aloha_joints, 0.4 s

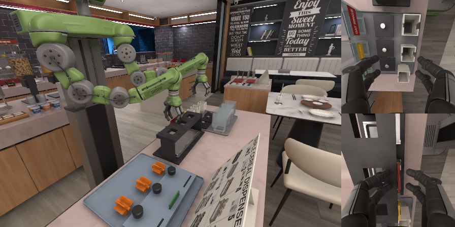R joints -49 21 41 50 121 147 -11, 421 195 161, -2 0 -100, -100 -1 2, 34, tips 19 -24 147, 18 26 148, -18 25 148, -18 -22 147. L joints 47 17 65 30 60 -147 13, 438 576 225, 0 0 -100, -100 0 0, 84, tips 18 50 147, 18 -50 147, -18 -50 147, -18 50 147. Torso joints 714. Base. Camera 868 -533 559, -50 77 -39, 85 53 -3
[0.813, 0.305, 1.140, 0.522, 1.043, -2.572, 0.228, 0.66, 0.018, 0.050, 0.147, 0.018, -0.050, 0.147, -0.018, -0.050, 0.147, -0.018, 0.050, 0.147, -0.849, 0.358, 0.712, 0.881, 2.116, 2.572, -0.193, 0.27, 0.019, -0.024, 0.147, 0.018, 0.026, 0.148, -0.018, 0.025, 0.148, -0.018, -0.022, 0.147, 0.714, 0.000, 0.000, 0.000]

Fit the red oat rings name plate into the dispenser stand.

[0.813, 0.304, 1.142, 0.522, 1.044, -2.574, 0.229, 0.66, 0.018, 0.050, 0.147, 0.018, -0.050, 0.147, -0.018, -0.050, 0.147, -0.018, 0.050, 0.147, -0.843, 0.350, 0.771, 0.848, 2.073, 2.625, -0.243, 0.24, 0.019, -0.025, 0.148, 0.018, 0.022, 0.147, -0.018, 0.023, 0.147, -0.018, -0.026, 0.147, 0.714, 0.000, 0.000, 0.000]
